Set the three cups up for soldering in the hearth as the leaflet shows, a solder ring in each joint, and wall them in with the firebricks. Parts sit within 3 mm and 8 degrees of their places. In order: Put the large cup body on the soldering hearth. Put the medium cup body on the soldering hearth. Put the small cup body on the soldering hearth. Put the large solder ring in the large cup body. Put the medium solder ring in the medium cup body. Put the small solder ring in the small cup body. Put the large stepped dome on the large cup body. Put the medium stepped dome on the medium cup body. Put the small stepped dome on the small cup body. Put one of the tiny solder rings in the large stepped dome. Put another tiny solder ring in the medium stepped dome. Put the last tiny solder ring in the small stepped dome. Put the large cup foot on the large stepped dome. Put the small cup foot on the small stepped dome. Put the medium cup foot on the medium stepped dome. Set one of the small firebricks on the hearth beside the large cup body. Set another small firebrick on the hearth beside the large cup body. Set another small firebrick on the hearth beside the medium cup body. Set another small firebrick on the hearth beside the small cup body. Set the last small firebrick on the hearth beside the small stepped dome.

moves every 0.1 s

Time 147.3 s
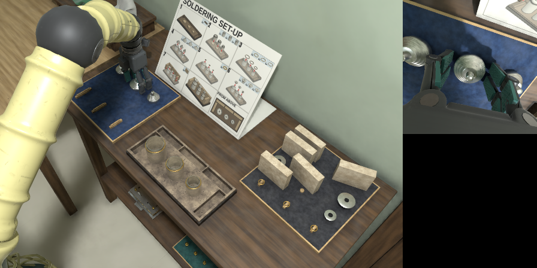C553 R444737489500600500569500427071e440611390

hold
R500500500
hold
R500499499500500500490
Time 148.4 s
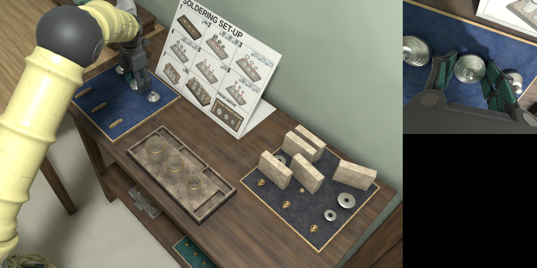C553 R444737489500600500569500427058e440611390

R500488500
R500483500
R499475500
R499468499
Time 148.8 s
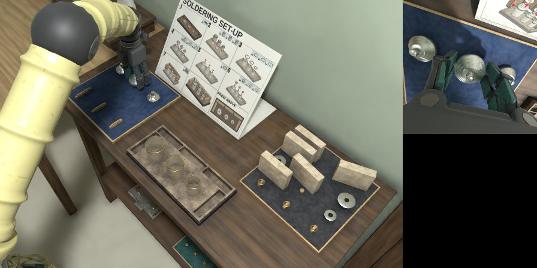C553 R444729489500600500569500427058e439607387

R501464493
R504462485
R507470473e507475472
R509481462
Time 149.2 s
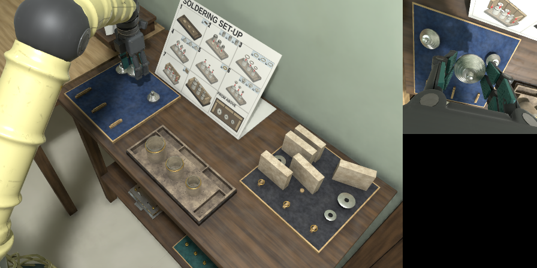C553 R446714482501600501569500427058e440596378

R511491458
R512496457
R513498456
R514499457e513485469
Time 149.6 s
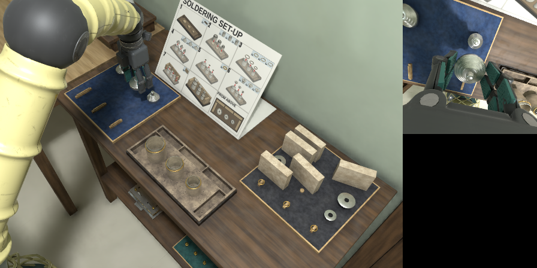C553 R451712463500600501569501427058e444586363

R514500458
R513501458
R512500458
R512499458
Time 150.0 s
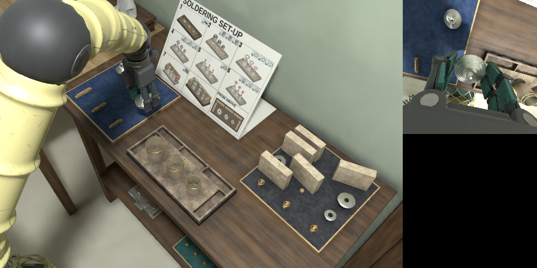C553 R457712445500600501569501427058e448580349

R513498457e510490467
R512498458
R512499459
R510500462
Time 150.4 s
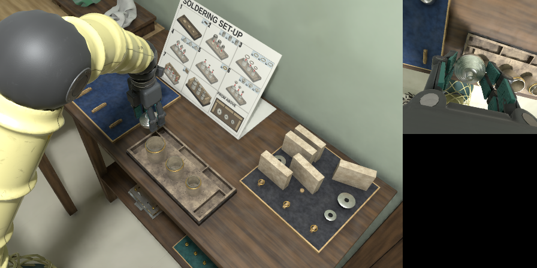C553 R463712426500600501569501427058e452576334

R509503467499500500500
R507506474
R505508482
R503507490
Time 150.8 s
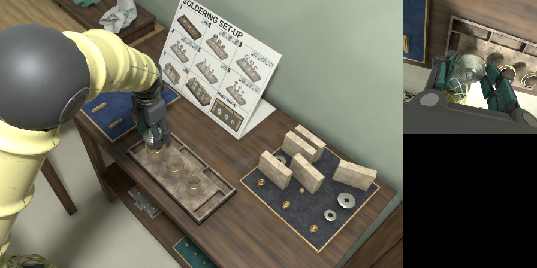C553 R466714414500600501569501427058e454574327

R501505495
R500503498
R500502500
hold
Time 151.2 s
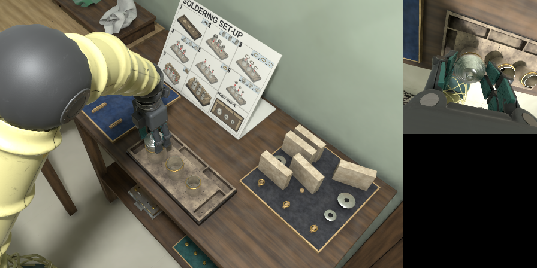C553 R467716412500600500569500427058e454574327

R499501500
R499502500
hold
R500500500
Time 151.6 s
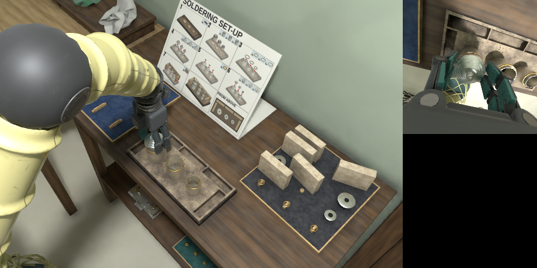C553 R467717412500600500569500427058e454575328

hold
hold
R500500500
R500501500
R499502500
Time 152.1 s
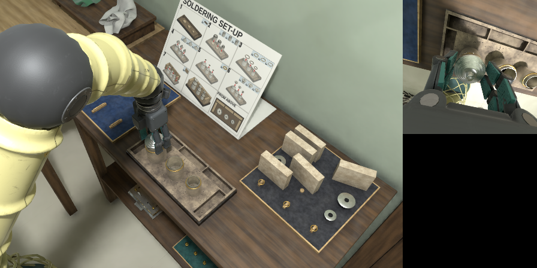C553 R467717412500600500569500427058e454575328

R499502500e503502500
R499501500
R500501499
R499502499
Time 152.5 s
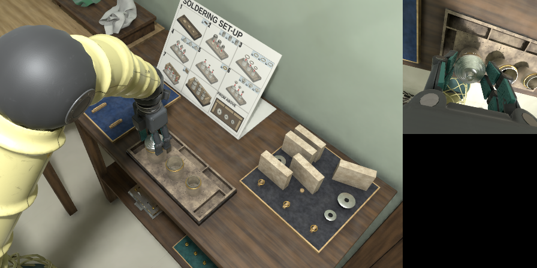C553 R467718412500600500569500427058e455575328

R499502500
R500502500
R500502500
hold
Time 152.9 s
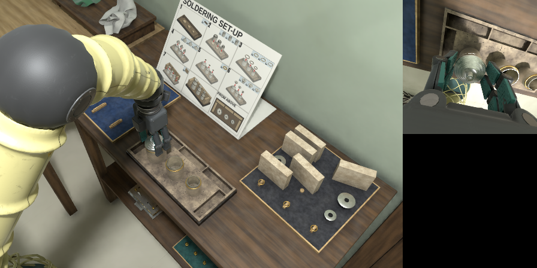C553 R467719412500600500569500427058e455575328

hold
R500501500500500500515
R500501500500500500510
hold
